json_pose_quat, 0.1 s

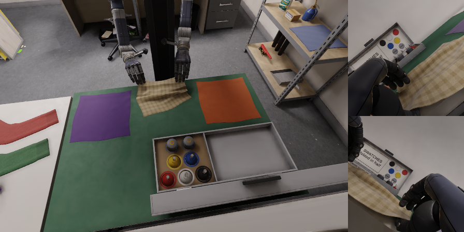R 286 -137 18, 79 23 -57, 55 16 82, 20, tips 16 26 124, 21 60 126, 4 62 125, -12 63 122, -28 71 110. L 300 43 27, 56 -13 -82, -80 19 -57, 50, tips 15 -13 124, 21 -76 125, 4 -79 126, -12 -80 122, -28 -103 103. Base. Camera 904 -60 638, -53 7 -84, 14 99 -1
{"right": {"position": [0.286, -0.137, 0.018], "rotation": [0.277, 0.531, 0.709, 0.372], "gripper": 0.020, "thumb": [0.016, 0.026, 0.124], "index": [0.021, 0.060, 0.126], "middle": [0.004, 0.062, 0.125], "ring": [-0.012, 0.063, 0.122], "little": [-0.028, 0.071, 0.110]}, "left": {"position": [0.300, 0.043, 0.027], "rotation": [0.187, -0.592, 0.748, -0.235], "gripper": 0.050, "thumb": [0.015, -0.013, 0.124], "index": [0.021, -0.076, 0.125], "middle": [0.004, -0.079, 0.126], "ring": [-0.012, -0.080, 0.122], "little": [-0.028, -0.103, 0.103]}, "base": [0.000, 0.000, 0.000]}

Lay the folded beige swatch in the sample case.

{"right": {"position": [0.285, -0.138, 0.016], "gripper": 0.011, "thumb": [0.014, 0.030, 0.124], "index": [0.021, 0.054, 0.126], "middle": [0.004, 0.057, 0.125], "ring": [-0.012, 0.058, 0.122], "little": [-0.028, 0.066, 0.110]}, "left": {"position": [0.298, 0.044, 0.025], "gripper": 0.042, "thumb": [0.015, -0.017, 0.124], "index": [0.021, -0.071, 0.125], "middle": [0.004, -0.074, 0.126], "ring": [-0.012, -0.075, 0.122]}}
